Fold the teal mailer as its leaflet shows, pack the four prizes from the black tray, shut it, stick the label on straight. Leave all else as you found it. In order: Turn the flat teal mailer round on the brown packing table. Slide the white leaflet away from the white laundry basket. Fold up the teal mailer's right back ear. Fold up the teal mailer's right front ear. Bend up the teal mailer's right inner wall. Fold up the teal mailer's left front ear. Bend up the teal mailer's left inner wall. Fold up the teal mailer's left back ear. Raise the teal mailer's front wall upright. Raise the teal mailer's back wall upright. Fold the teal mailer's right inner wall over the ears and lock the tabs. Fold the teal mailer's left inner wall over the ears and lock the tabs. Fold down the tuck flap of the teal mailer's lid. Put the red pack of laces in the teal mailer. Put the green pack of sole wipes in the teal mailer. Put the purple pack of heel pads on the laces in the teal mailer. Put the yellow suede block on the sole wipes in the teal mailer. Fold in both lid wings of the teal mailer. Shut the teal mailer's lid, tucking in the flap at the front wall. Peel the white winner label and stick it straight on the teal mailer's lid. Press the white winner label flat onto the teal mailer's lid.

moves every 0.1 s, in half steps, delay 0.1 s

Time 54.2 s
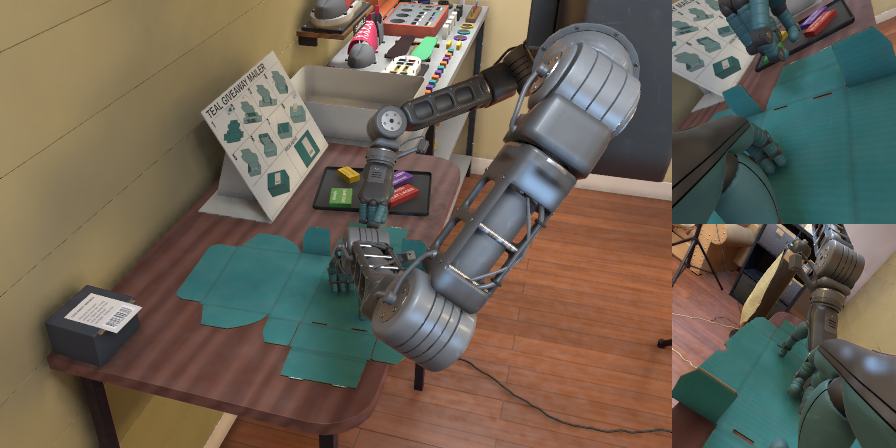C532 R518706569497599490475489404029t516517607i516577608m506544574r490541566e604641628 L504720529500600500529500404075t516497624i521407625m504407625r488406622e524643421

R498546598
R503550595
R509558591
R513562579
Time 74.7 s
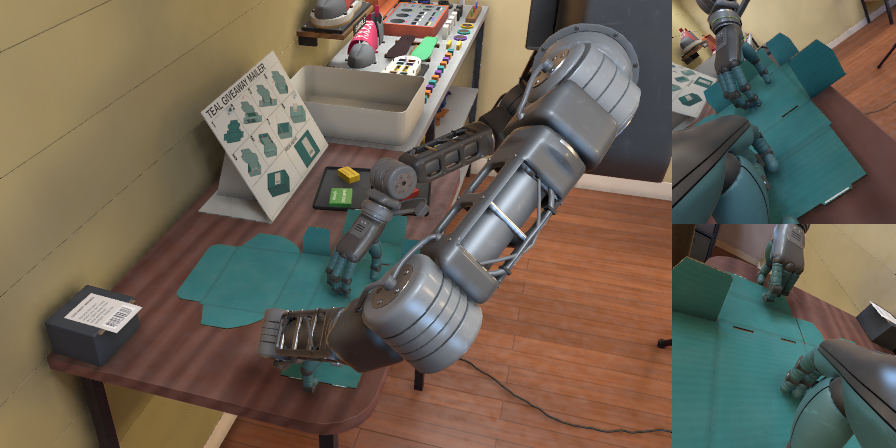C532 R508721543499600500427499432067t514508624i521588626m504591625r488591622e600656607 L488724485502599510474510404030t516485607i516423608m506457574r490460566e521625402

L508466513t501499499
L510462522t501498499
L511458531t500497499
L516460543
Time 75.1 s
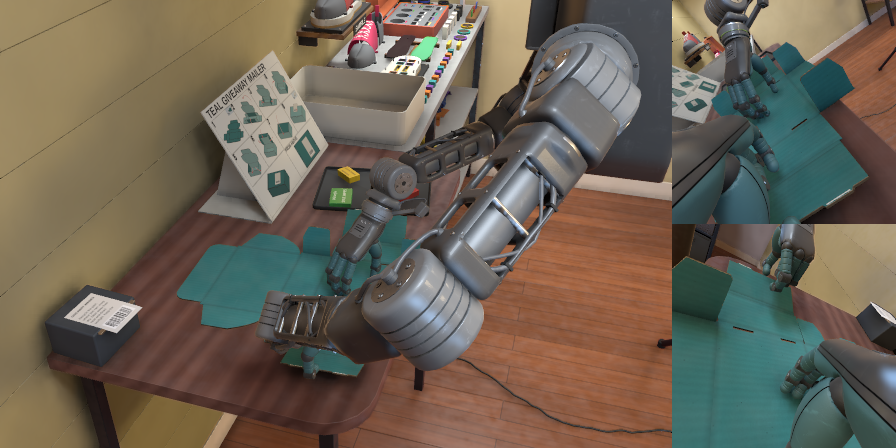C532 R507721543499600500427499432067t514507624i521588626m504590625r488591622e600656608 L488716486502600510475510404031t517486608i516423608m506457574r490460566e521621399

L519466554t499496498e482488511
L524478564
L526490571t498495498
L524504558
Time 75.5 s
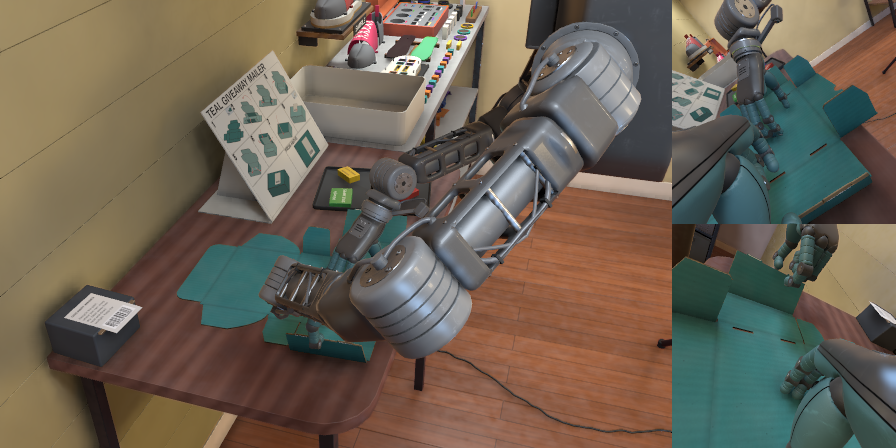C532 R507721543499600500427499432067t514507624i521587626m504590625r488591622e600656607 L491708496502600509475509404028t518482606i516423608m506457574r490460566e518618401

L515510532t498500500
L502498492
L492478451t499503501
L498454432
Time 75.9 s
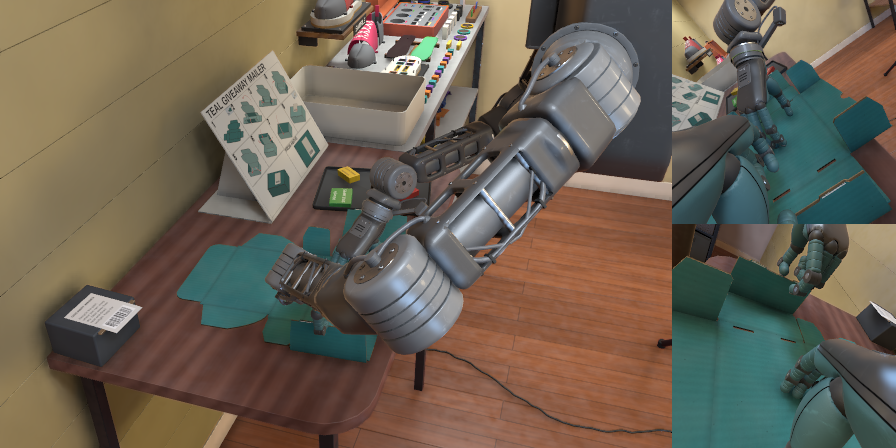C532 R508721544499600500427500432067t515508624i521589626m504591625r488591622e600656607 L492707500502600509474510404026t515481606i516423608m506457574r490460566e516619403

L516438436t500502501
L520450456
L512478481t501501500
L505496497
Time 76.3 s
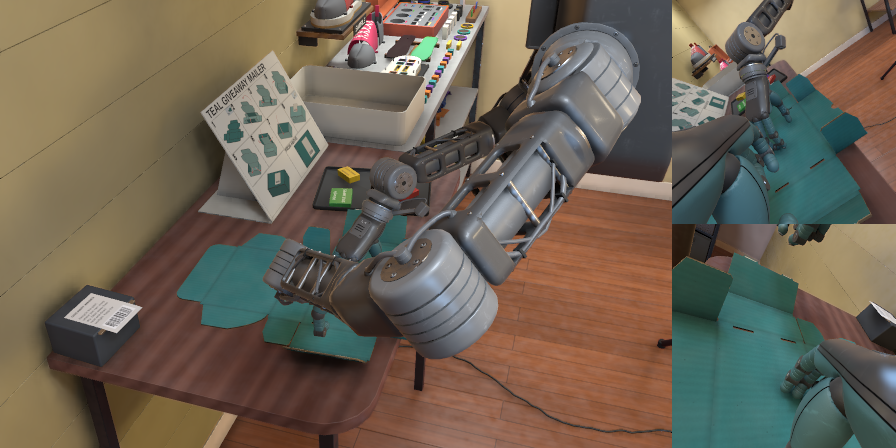C532 R508721543499600500427499432067t514508624i521588626m504591625r488591622e600656607 L493696488502599510474510404028t515483607i516423608m506457574r490460566e522611392

hold
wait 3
L506504502
hold
hold
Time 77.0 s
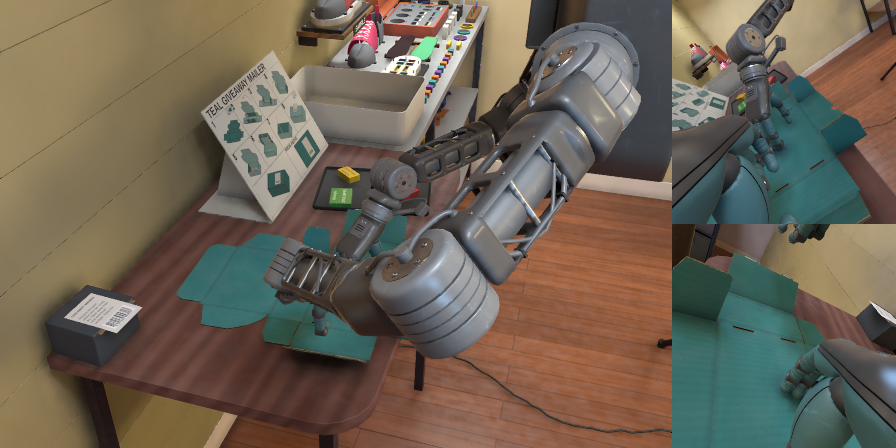C532 R508721543499600500427499432067t515508624i521589626m504591625r488591622e600656607 L494696488503599510474510404028t516483607i516423608m506457574r490460566e522610392

L496504501
L459514504e481510519
L422526509e466524542
L407532523e459536558
